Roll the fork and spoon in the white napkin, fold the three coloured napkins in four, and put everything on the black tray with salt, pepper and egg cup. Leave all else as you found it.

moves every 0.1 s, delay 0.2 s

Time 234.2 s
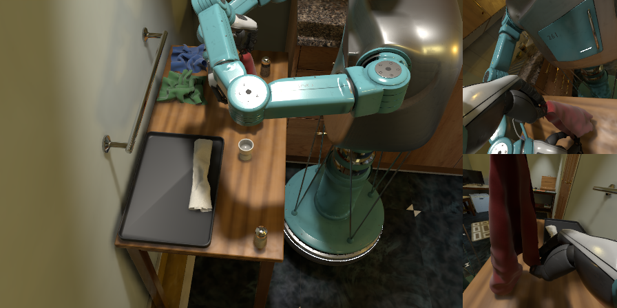C553 R501743489554582480465500406008t516535624i521559625m504557625e539683558 L510693486500600500423500436000t515456623i521444625m504446624e510664409

Rt499504500i500496500m500496500
Rt499504500i500495500m500495500
Rt500505500i500495500m500495500
Rt500506500i500494499
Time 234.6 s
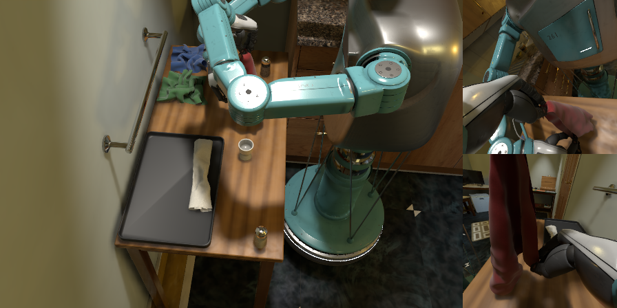C553 R501743489554582480465500406000t515539624i521554625m504551626e539683558 L510693486500600500423500436000t515456623i521444625m504446624e510664409

Rt500507499i500494498m500497499
Rt501507498m500497498
Rt502517493i498488495m500493496
Rt503526488i497482492m501490494
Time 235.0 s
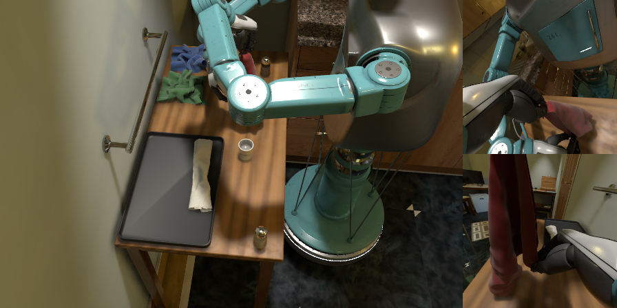C553 R501743489554582480465500406000t514540626i522552626m504549626e539683558 L510693486500600500423500436000t515456623i521444625m504446624e510664409

Rt504529487i497480491m501490495
Rt504527487
hold
hold
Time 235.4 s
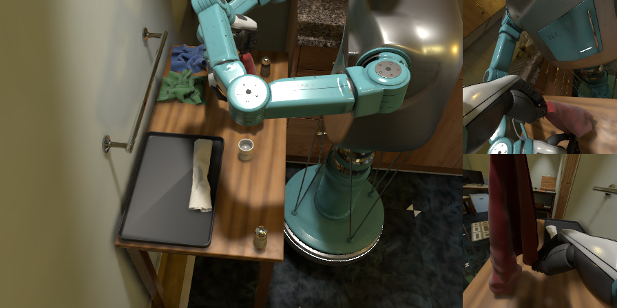C553 R501743489554582480465500406000t515543624i523550625m503546625e539683558 L510693486500600500423500436000t515456623i521444625m504446624e510664409

Rt503526488
hold
hold
hold
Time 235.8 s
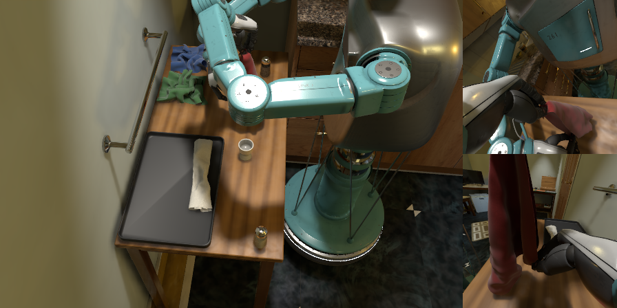C553 R501743489554582480465500406000t515543624i523550626m503545624e539683558 L510693486500600500423500436000t515456623i521444625m504446624e510664409

hold
hold
hold
hold
